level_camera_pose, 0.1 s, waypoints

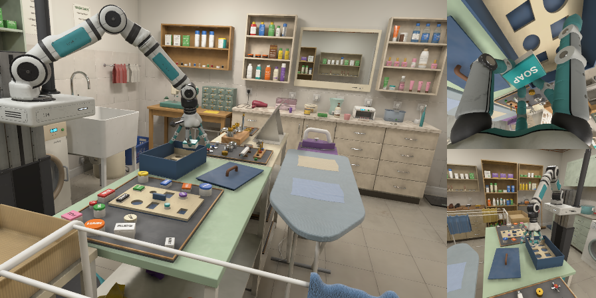R -127 377 1442, 8 97 22, 23 -23 95, 46, tips 0 -31 146, 96 -32 142, 18 25 145, -17 25 146, -89 -29 145. Base. Camera 519, 2 27 96, 100 -7 0
R468594611508597522523477595046t500500500i500500500m500500500r500500500l500500500 B500500500

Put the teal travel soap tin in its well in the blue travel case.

R468596618509597523527475593032t500519491i503499498m495485494r505484493
